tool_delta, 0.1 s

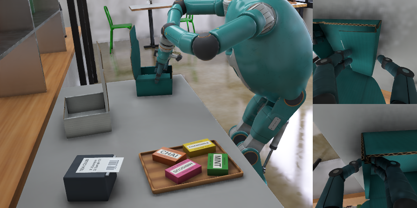R -15 521 1814, -31 95 -4, -3 -5 -100, 4, tips 0 -11 144, 12 10 145, -12 10 145. L -30 457 1585, -29 90 32, -13 29 -95, 60, tips 0 39 145, 12 -38 147, -12 -38 146. Base. Camera 550, -3 35 94, 100 8 0

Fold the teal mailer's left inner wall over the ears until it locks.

R500500501500500500496t500513494i500489495m500489495 L507505517484500500501t500500500i500498500m500500500 B500500500
